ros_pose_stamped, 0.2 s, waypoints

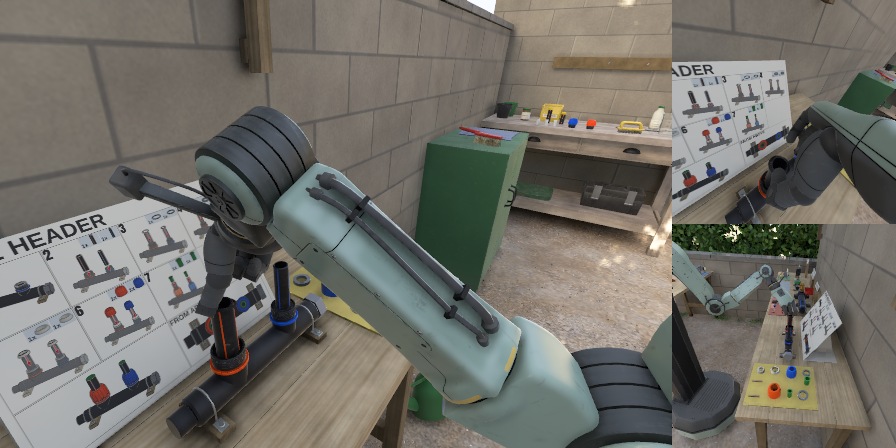R 663 191 193, 26 23 -94, 67 -74 1, 31, tips 22 22 131, 21 91 132, 8 52 89, -13 49 80. Base. Camera 287 359 475, 63 -65 -43, -71 -70 2
pose: {position: {x: 0.6633, y: 0.1911, z: 0.1927}, orientation: {x: -0.918, y: -0.355, z: -0.165, w: 0.060}}
gripper: {position: 0.0309}
thumb: {thumb_x: 0.0217, thumb_y: 0.0216, thumb_z: 0.1309}
index: {index_x: 0.0214, index_y: 0.0909, index_z: 0.1324}
middle: {middle_x: 0.0083, middle_y: 0.0521, middle_z: 0.0892}
ring: {ring_x: -0.0134, ring_y: 0.0488, ring_z: 0.0797}
base: {forward: 0.0000, left: 0.0000, turn_left: 0.000}

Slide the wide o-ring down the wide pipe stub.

pose: {position: {x: 0.6618, y: 0.1965, z: 0.1879}, orientation: {x: -0.918, y: -0.356, z: -0.162, w: 0.061}}
gripper: {position: 0.0310}
thumb: {thumb_x: 0.0217, thumb_y: 0.0214, thumb_z: 0.1311}
index: {index_x: 0.0213, index_y: 0.0911, index_z: 0.1324}
middle: {middle_x: 0.0083, middle_y: 0.0524, middle_z: 0.0890}
ring: {ring_x: -0.0134, ring_y: 0.0490, ring_z: 0.0793}
base: {forward: 0.0001, left: 0.0000, turn_left: 0.000}
